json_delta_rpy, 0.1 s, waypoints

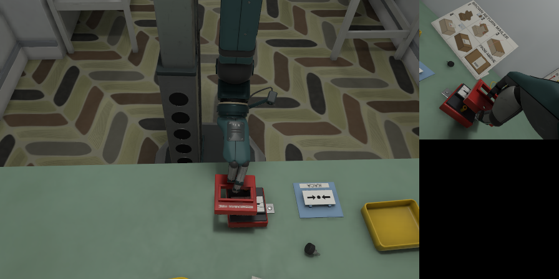R 63 -506 86, -2 -25 -97, 0 -97 25, 19, tips 15 22 124, 15 68 125, 7 44 64. Base. Camera 15 -859 701, -1 60 -80, 100 3 1

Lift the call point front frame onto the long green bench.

{"arm": {"position": {"x": -71.1, "y": -1.6, "z": -5.4}, "rotation": {"roll": 0.0, "pitch": -0.1, "yaw": -7.9}, "grip": 0.05, "thumb": {"thumb_x": 0.8, "thumb_y": 10.2, "thumb_z": -1.8}, "index": {"index_x": 1.3, "index_y": -10.5, "index_z": -2.2}, "middle": {"middle_x": 0.0, "middle_y": -0.1, "middle_z": 0.0}}, "base": {"forward": 0.1, "left": 0.0, "turn_left": 0.0}}
